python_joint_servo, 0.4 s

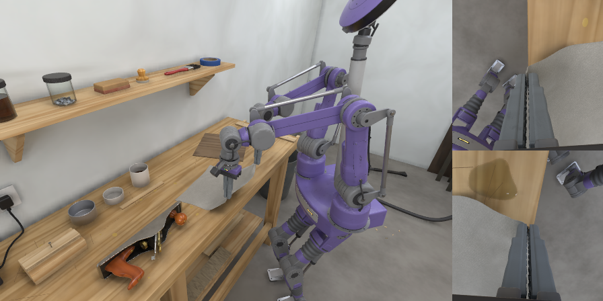R joints -21 -17 97 -3 82 -28, 274 -64 111, 0 0 -100, -76 65 0, 2. L joints -4 8 95 -1 81 -126, 450 142 111, 1 0 -100, 76 -65 1, 2. Torso joints 275. Camera 602 847 735, -17 -84 -51, -98 18 3
right.servo_j([-0.366, -0.304, 1.695, -0.050, 1.432, -0.493])
right.gripper.move(0.002)
left.servo_j([-0.074, 0.144, 1.652, -0.009, 1.417, -2.203])
left.gripper.move(0.002)
torso.move(0.275)

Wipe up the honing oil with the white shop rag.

right.servo_j([-0.378, -0.515, 1.408, -0.058, 1.435, -0.611])
right.gripper.move(0.000)
left.servo_j([-0.105, -0.120, 1.470, -0.017, 1.422, -2.049])
left.gripper.move(0.000)
